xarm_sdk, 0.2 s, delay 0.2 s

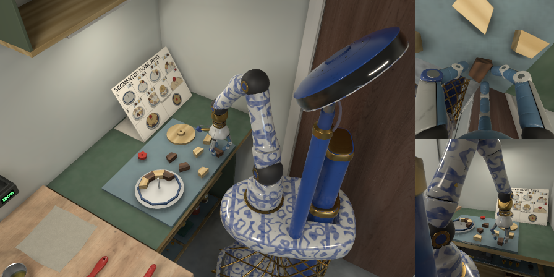R 269 -279 44, 0 0 -100, -44 -90 0, 42, tips 0 -42 146, 19 11 147, -19 12 146. Base. Camera 161 1000 1380, 9 -70 -70, -99 -12 -1
arm.set_servo_cartesian([268.8, -279.4, 44.1, 179.8, 0.1, -26.1])
arm.set_gripper_position(250)
arm.move_thumb(0.0, -41.7, 146.4)
arm.move_index(19.2, 11.3, 146.6)
arm.move_middle(-19.5, 11.7, 146.3)
base.move(0.0, 0.0, 0.0)

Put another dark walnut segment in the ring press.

arm.set_servo_cartesian([268.8, -279.4, 38.9, 179.7, 0.0, -26.0])
arm.set_gripper_position(243)
arm.move_thumb(0.0, -39.3, 146.4)
arm.move_index(18.3, 10.4, 146.7)
arm.move_middle(-18.5, 10.8, 146.3)
base.move(0.1, -0.1, 0.0)
